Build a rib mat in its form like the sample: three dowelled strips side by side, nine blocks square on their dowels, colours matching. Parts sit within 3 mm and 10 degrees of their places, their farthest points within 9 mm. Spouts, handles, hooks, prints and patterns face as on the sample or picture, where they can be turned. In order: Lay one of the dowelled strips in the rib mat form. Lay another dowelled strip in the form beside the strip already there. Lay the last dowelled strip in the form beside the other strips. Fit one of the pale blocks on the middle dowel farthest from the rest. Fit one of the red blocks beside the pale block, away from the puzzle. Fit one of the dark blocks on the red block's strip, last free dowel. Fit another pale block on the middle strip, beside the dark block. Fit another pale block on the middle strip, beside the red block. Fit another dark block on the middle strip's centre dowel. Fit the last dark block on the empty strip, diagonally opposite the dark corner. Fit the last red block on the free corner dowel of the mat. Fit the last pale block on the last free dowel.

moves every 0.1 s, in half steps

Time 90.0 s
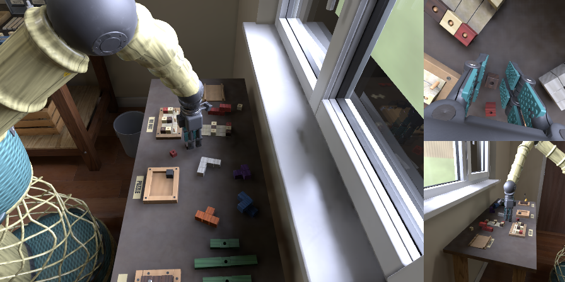C548 R485691422500600500537500407031e459543346

R500510500
hold
R498500500500500500469
hold
hold
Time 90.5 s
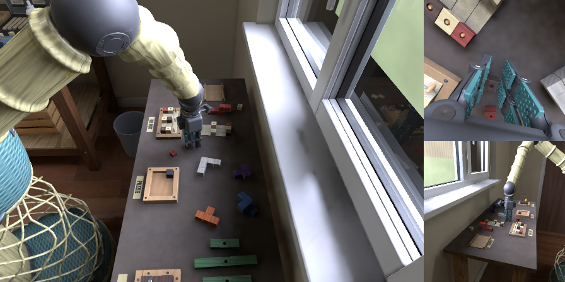C548 R485692422500600500537500407019e459544347

hold
hold
hold
R500484500e499496488
R498466504500502500500e493488484
R491448524500506500500e484476497
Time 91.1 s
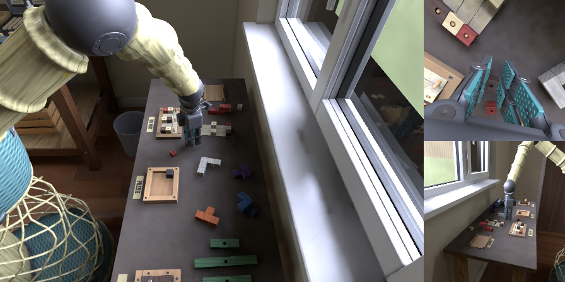C548 R485688422500600500536500407019e459542345

R482440547500510500500e477472517
R478452567498514500500e476478541
R476474573498518500500e481490557
R474488577500518502500
R474494581502518500500
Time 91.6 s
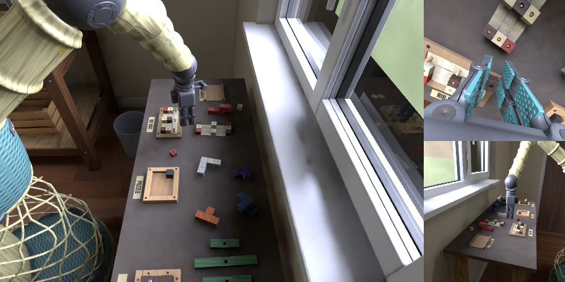C548 R479679441500600499522500402019e453538356

R471498592502520500500
R465502600500522500500e478512585
R469512592500520500500
R474516577502518500500
R483516553502512500500
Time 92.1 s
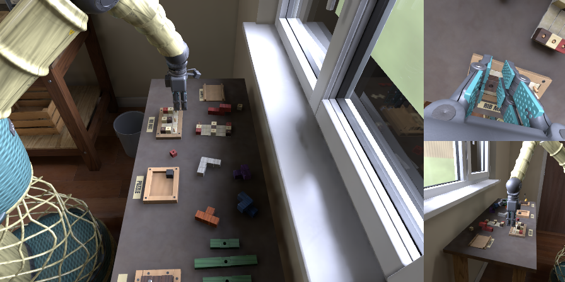C548 R472681464500600500504500400019e447541378

R490514531502508500500
R495508512
hold
R500500500
hold
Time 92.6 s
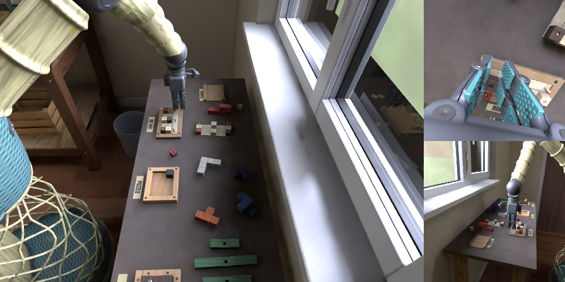C548 R471683467500600500501500400019e446542382

hold
hold
R500498498
hold
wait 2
R500502500
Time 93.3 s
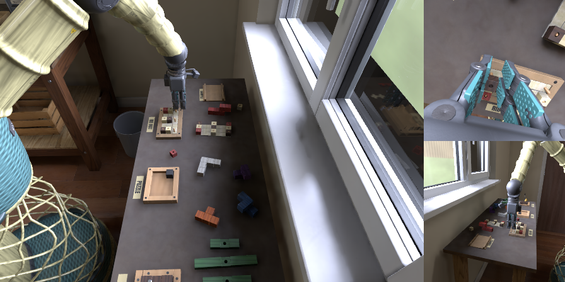C548 R471683467500600500502500400019e446542382

R500506500
R500510500
R500510500
R500510500
R500510500
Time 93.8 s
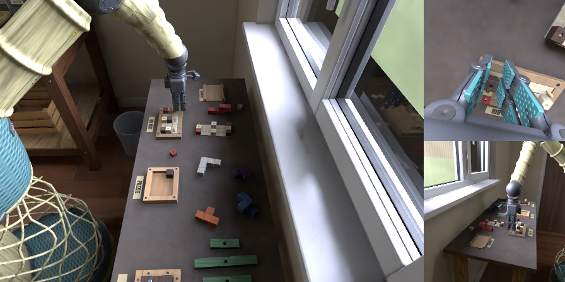C548 R471685467500600500502500400019e447544383

R500512500
R500514500e506510504
R500516500e506510504
R500516500e502508506
R500518500e500508508
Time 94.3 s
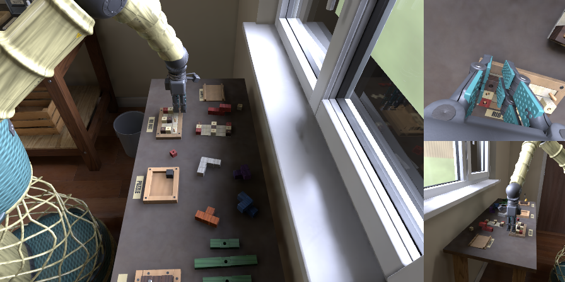C548 R471687467499600500501500400019e448545384

R500518500
R500518498
R500518498
R500516500
hold
hold
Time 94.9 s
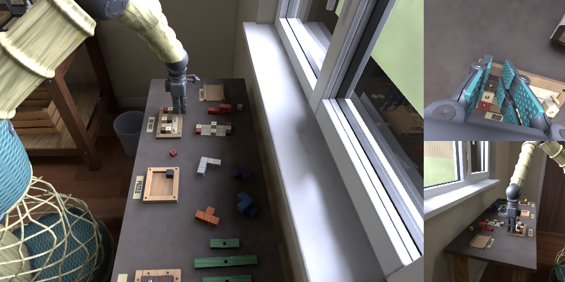C548 R471689467499600500501500400019e449547385

R500508498
R500502498
R500500498
R500500500500500498510
R500500500500500500509
